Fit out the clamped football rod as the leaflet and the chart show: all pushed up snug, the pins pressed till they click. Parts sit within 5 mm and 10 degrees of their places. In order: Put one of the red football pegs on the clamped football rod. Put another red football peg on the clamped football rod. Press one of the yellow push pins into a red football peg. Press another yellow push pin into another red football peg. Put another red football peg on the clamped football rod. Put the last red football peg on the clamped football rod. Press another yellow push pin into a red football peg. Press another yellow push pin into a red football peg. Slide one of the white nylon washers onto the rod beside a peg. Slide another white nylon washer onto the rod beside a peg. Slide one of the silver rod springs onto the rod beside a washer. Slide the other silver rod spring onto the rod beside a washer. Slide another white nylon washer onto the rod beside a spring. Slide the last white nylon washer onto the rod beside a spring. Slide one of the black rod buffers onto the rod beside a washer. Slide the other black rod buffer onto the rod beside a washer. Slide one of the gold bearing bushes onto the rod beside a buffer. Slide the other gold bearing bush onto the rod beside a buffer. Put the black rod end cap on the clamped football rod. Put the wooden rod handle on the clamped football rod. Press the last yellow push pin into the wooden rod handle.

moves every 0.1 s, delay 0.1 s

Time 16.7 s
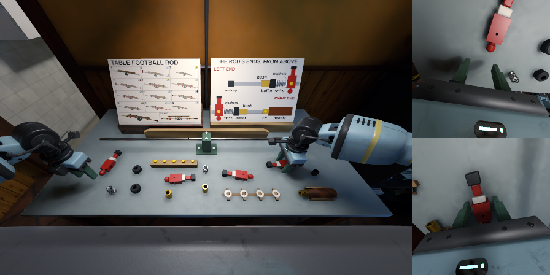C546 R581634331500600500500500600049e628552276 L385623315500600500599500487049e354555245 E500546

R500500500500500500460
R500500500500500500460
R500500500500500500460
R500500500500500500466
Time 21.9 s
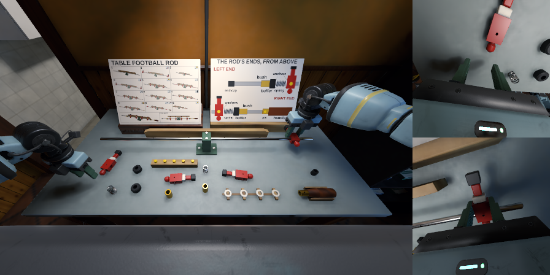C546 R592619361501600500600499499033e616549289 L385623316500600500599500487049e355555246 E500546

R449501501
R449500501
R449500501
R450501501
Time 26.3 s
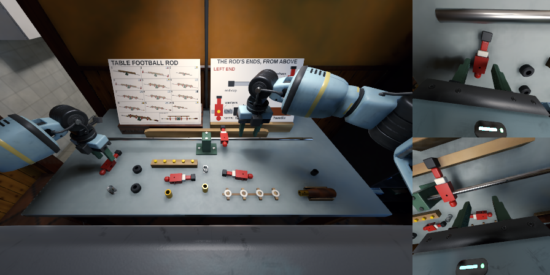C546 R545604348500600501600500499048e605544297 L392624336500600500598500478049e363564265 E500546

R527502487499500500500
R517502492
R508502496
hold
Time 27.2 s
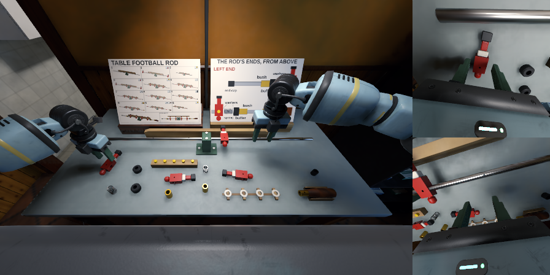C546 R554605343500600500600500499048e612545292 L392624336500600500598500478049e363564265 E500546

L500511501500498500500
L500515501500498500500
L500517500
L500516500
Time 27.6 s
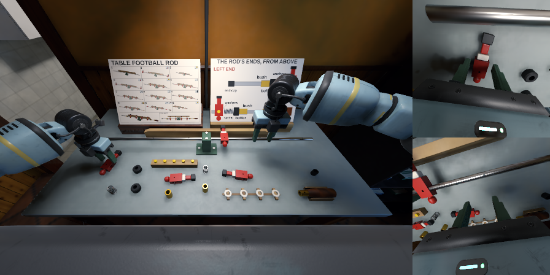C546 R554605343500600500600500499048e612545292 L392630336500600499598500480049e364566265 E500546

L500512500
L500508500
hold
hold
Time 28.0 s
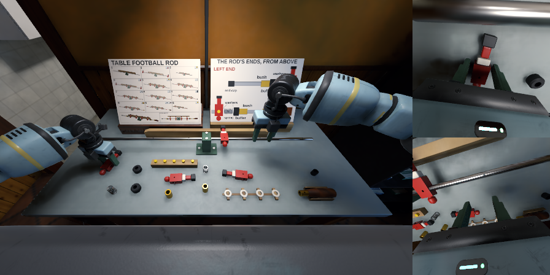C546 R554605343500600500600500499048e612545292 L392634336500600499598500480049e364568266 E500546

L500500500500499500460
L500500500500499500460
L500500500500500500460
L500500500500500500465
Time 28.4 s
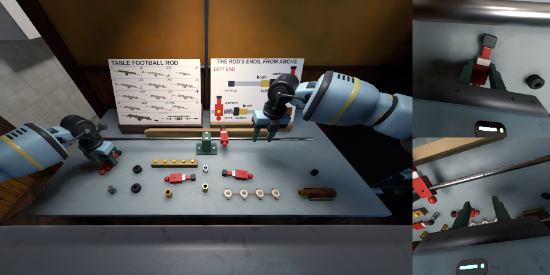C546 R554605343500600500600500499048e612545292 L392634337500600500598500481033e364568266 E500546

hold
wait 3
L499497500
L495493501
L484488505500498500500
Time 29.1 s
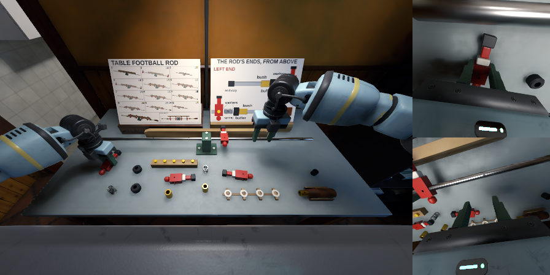C546 R554605343500600500600500499048e612545292 L391632337500600500598500481033e364567265 E500546

L473486510500496500500e497490501
L464485517500495500500
L460485523500495500500
L462483529501494500500
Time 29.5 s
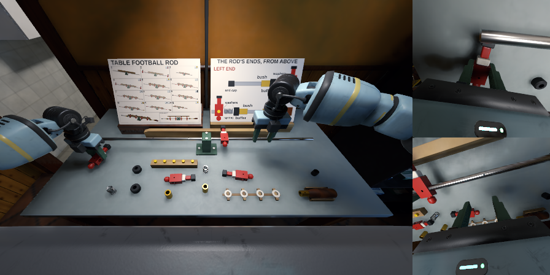C546 R554604343500600500600500499048e612544292 L377625343500600499599499488033e365563268 E500546

L469483533501494501500
L484484535500494501500
L497486534500495501500
L506491525500496501500
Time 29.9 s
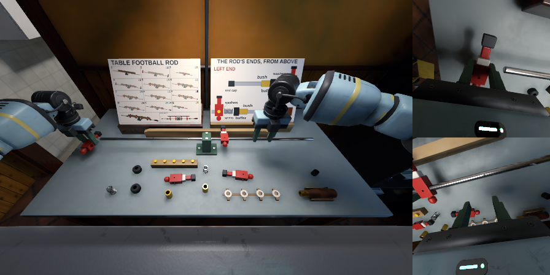C546 R554604343500600500600500499048e612544292 L369619358501600500600499497033e374561281 E500546

L510495515
hold
L502499502
hold
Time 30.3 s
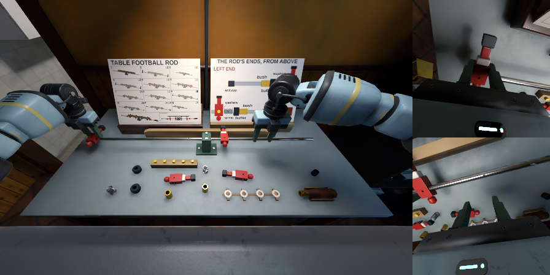C546 R554604343500600500600500499048e612544292 L371617362500600500600500499033e377561285 E500546

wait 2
L501500500
L503500500
L505501500
L506501500
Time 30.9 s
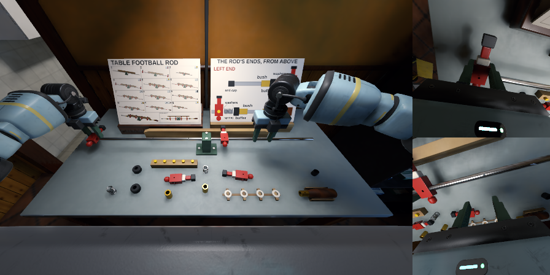C546 R554604343500600500600500499048e612544292 L372617362500600500600500499033e378561285 E500546

L507500500
L507499500
L507500500
L506500500
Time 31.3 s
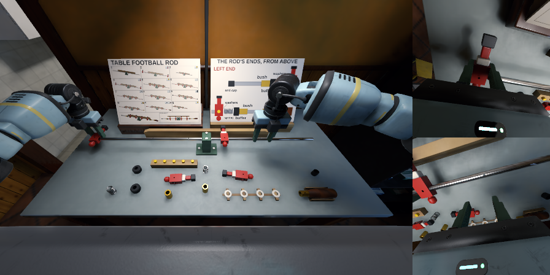C546 R554604343500600500600500499048e612544292 L375617362500600500600500499033e377561285 E500546

L504500500
L502500500
L501500500
L501500500
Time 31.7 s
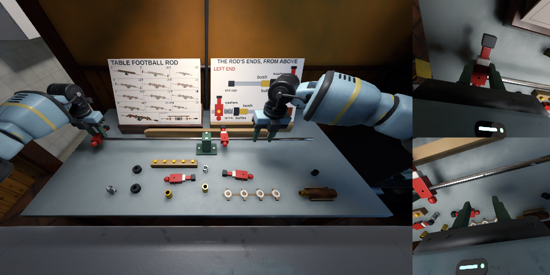C546 R554604343500600500600500499048e612544292 L377617362500600500600500499033e377561285 E500546

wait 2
L501500500
L507500500
L516500500
L530500500
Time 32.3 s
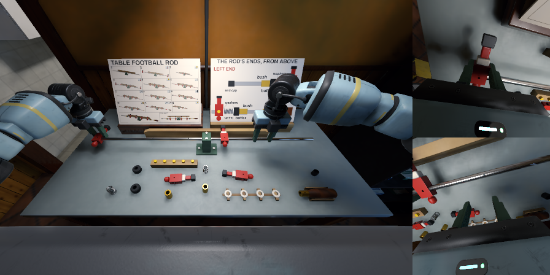C546 R554604343500600500600500499048e612544292 L379617362500600500600500499033e378562285 E500546

L542500500
L548500500
L550500500
L550500500
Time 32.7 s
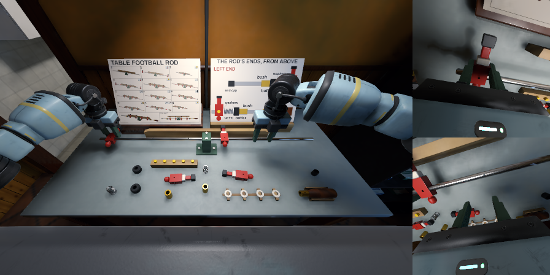C546 R554604343500600500600500499048e612544292 L397617362499600500600501499033e381564287 E500546

L550499500
L550499500
L550500500
L550500500
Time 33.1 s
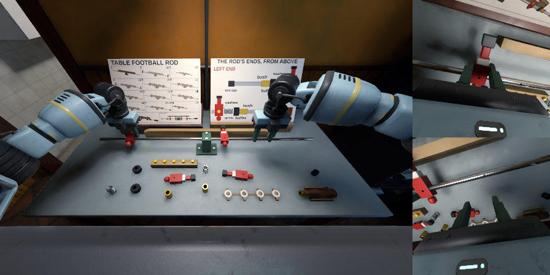C546 R554604343500600500600500499048e612544292 L420617362500600500600500499033e388566293 E500546

L551500500
L550500501
L550500500
L550500500
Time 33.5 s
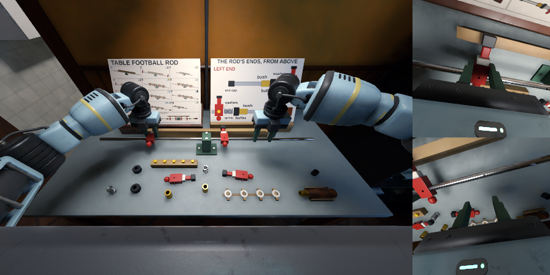C546 R554604343500600500600500499048e612544292 L442617362499600500600501499033e400567299 E500546

L550500500
L550500500
L549500500
L545500500
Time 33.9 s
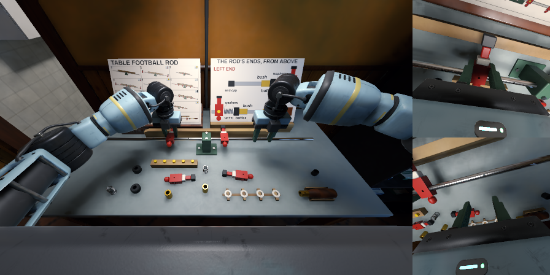C546 R554604343500600500600500499048e612544292 L464617361499600500600501499033e415567305 E500546

L538500500
L524500500
L512500500
L504500500
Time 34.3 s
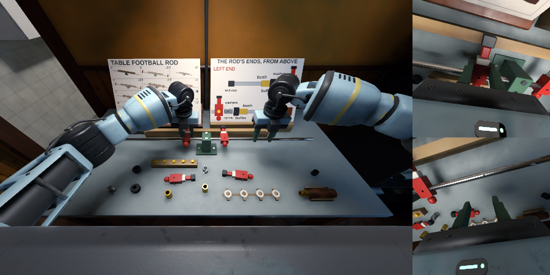C546 R554604343500600500600500499048e612544292 L478617361499600500600501499033e424567307 E500546

hold
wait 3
L501500500
L502500500
hold
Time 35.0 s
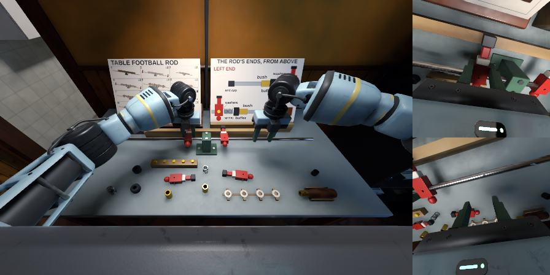C546 R554604343500600500600500499048e612544292 L479617361500600500600500499033e425567307 E500546

hold
hold
L500500500500499500515
hold
hold
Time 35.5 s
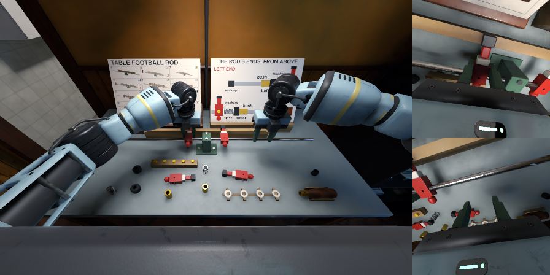C546 R554604343500600500600500499048e612544292 L479617361500600500600500500044e425567307 E500546

hold
L500497500
L500492500
L499484500
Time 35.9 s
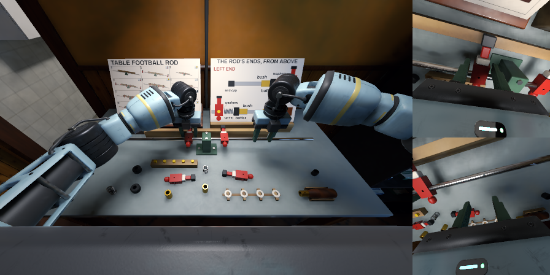C546 R554604343500600500600500499048e612544292 L479616361500600500600500500048e425566307 E500546

L497476498
L491477493
L481486485
L471498478
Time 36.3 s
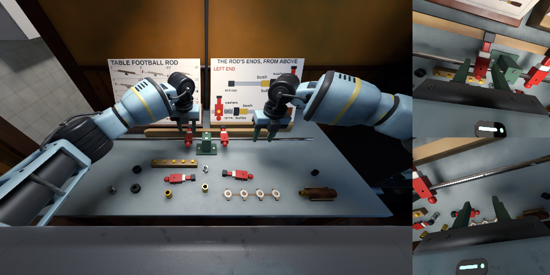C546 R554604343500600500600500499048e612544292 L476608359500600500600500500048e418563307 E500546

L464508472
L460515469500500500480
L459518469
L461519469
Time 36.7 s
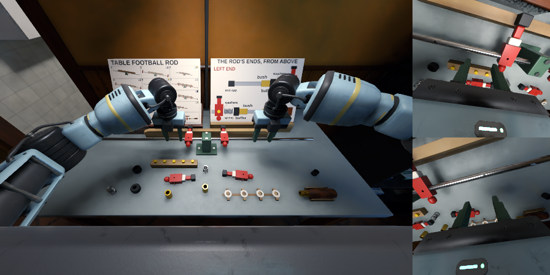C546 R554604343500600500600500499048e612544292 L460611347500600501600500500032e398569298 E500546

L463519470
L469517476
L478513484
L489508491
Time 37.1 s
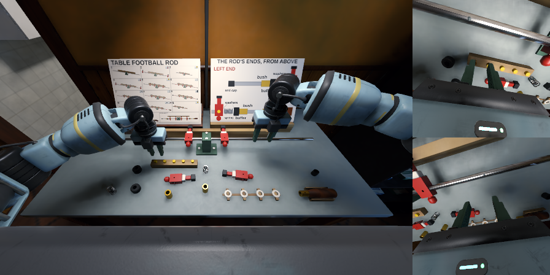C546 R554604343500600500600500499048e612544292 L446619336500600501600500500028e384572288 E500546

L496503496
hold
hold
hold
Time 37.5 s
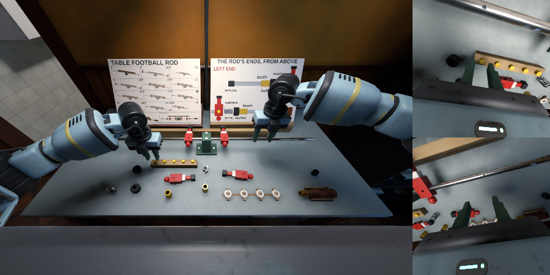C546 R554604343500600500600500499048e612544292 L444620334500600500600500500028e383572287 E500546

hold
L500503500
L501507500
L501512500
L501513500
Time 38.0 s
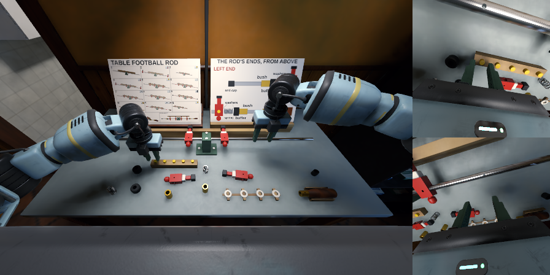C546 R554604343500600500600500499048e612544292 L444623334500600500600500500028e383573286 E500546

L501511500
L501507500
L501504500
hold
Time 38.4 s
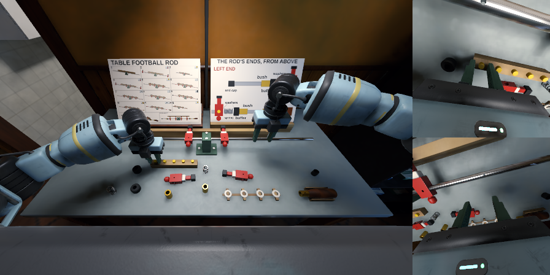C546 R554604343500600500600500499048e612544292 L444627334500600500600500500028e384575286 E500546

hold
L500500500500500500472
hold
hold
hold
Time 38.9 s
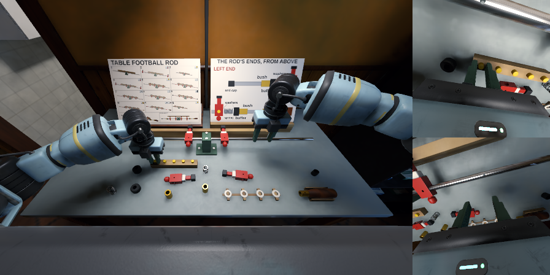C546 R554604343500600500600500499048e612544292 L444627334500600500600500500012e384575286 E500546

hold
hold
L500500500500500500517
hold
hold
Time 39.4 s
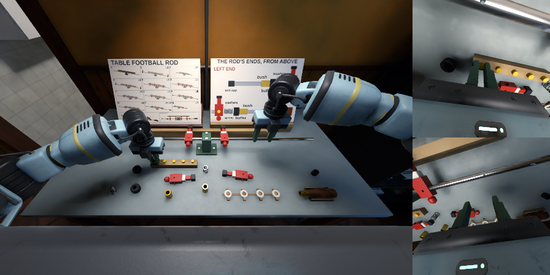C546 R554604343500600500600500499048e612544292 L444627334500600500600500500027e384575286 E500546

hold
L500498500
L500495500
L500492500
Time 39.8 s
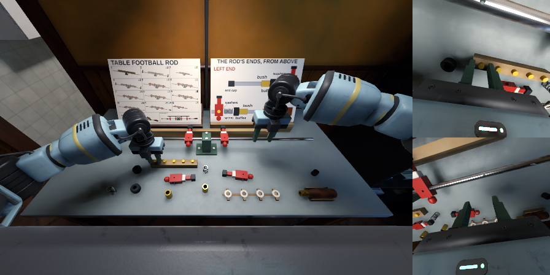C546 R554604343500600500600500499048e612544292 L444626334500600500600500500028e384574286 E500546

L500488500
L499487500
L499490500
L500495500
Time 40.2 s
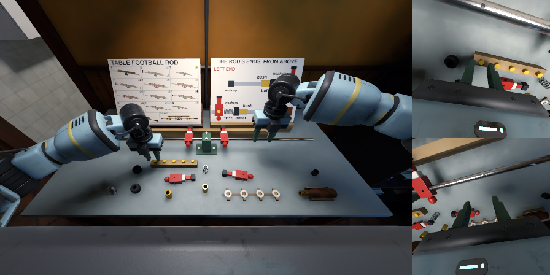C546 R554604343500600500600500499048e612544292 L444621334500600500600500500028e383572287 E500546

L500498500
hold
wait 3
L500503500
L501506500
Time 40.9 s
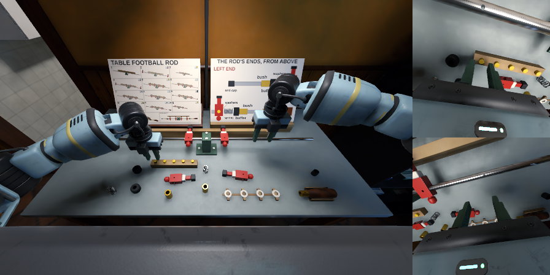C546 R554604343500600500600500499048e612544292 L444621334500600500600500500028e383572287 E500546

L501511499
L500513500
L500512500500500499500
L500507500
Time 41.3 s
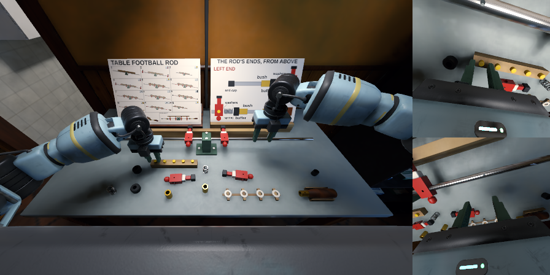C546 R554604343500600500600500499048e612544292 L444625334500600500600500500028e384575286 E500546

L500503500
hold
hold
L500500500500500500472
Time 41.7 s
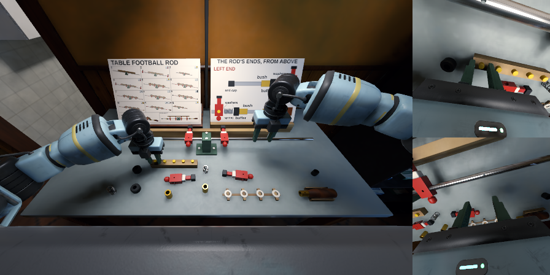C546 R554604343500600500600500499048e612544292 L444627334500600500600500500028e384575286 E500546

hold
hold
hold
hold
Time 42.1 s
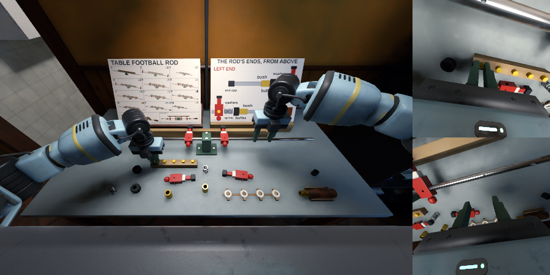C546 R554604343500600500600500499048e612544292 L444627334500600500600500500010e384575286 E500546

hold
hold
hold
L500500500500500500518
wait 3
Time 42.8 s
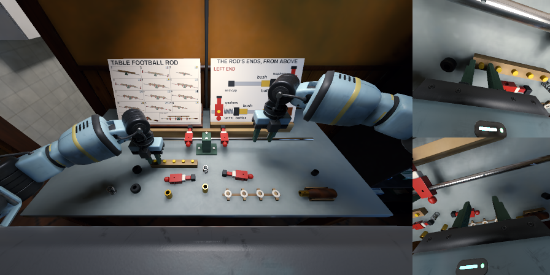C546 R554604343500600500600500499048e612544292 L444627334500600500600500500028e384575286 E500546

L500499500
L500496500
L500492500
L500488500
L500487500
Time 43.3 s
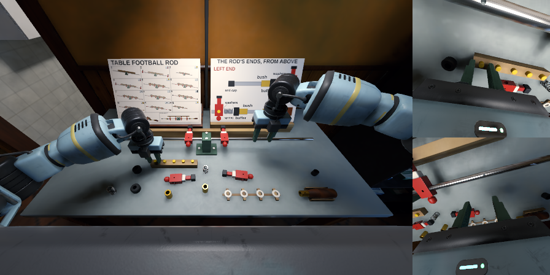C546 R554604343500600500600500499048e612544292 L444624334501600500600499500028e383574286 E500546

L500490500
L500495500
L500498500
hold
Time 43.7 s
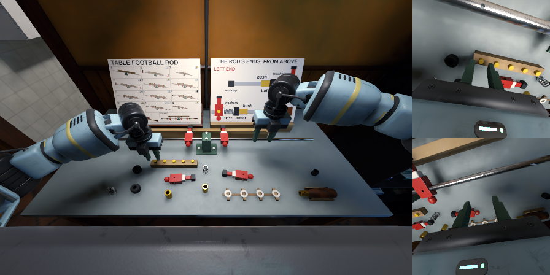C546 R554604343500600500600500499048e612544292 L444621334501600500600499500028e383572287 E500546

hold
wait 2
L500503500
L500507500
L500511500
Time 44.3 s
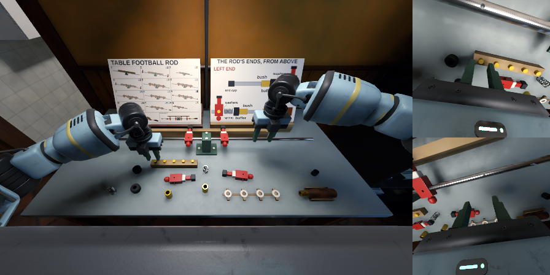C546 R554604343500600500600500499048e612544292 L444622334500600500600500500028e383573286 E500546

L500513500
L500511500
L500507500
L500503500
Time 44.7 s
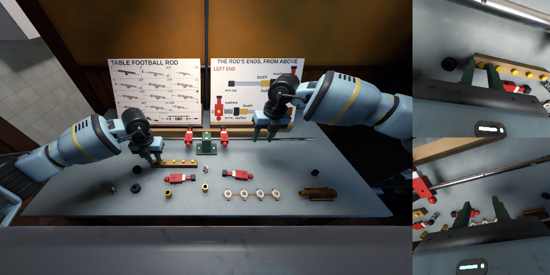C546 R554604343500600500600500499048e612544292 L444626334500600500600500500028e384575286 E500546

hold
L500500500500500500472
hold
hold
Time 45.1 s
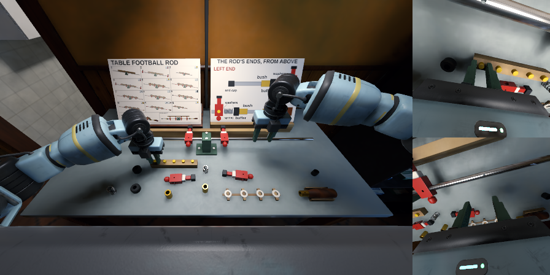C546 R554604343500600500600500499048e612544292 L444627334500600500600500500012e384575286 E500546

hold
hold
hold
L500500500500500500518
hold
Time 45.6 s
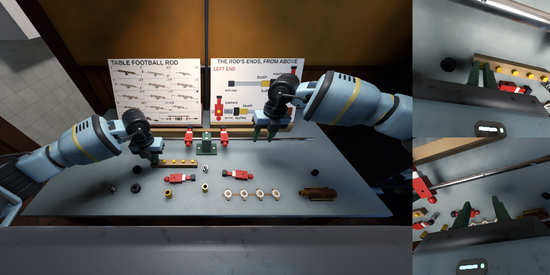C546 R554604343500600500600500499048e612544292 L444627334500600500600500500014e384575286 E500546

hold
hold
L500499500
L500496500
L500491500
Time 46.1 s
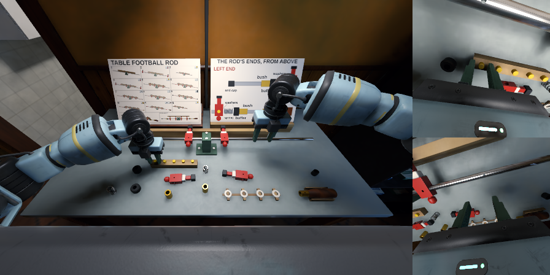C546 R554604343500600500600500499048e612544292 L444626334500600500600500500028e384575286 E500546

L500487500
L500488500
L500491500
L500495500
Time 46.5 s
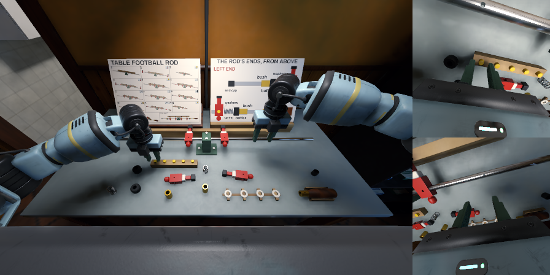C546 R554604343500600500600500499048e612544292 L444622334500600500600500500028e383573286 E500546

hold
hold
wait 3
L500503500
L500506500
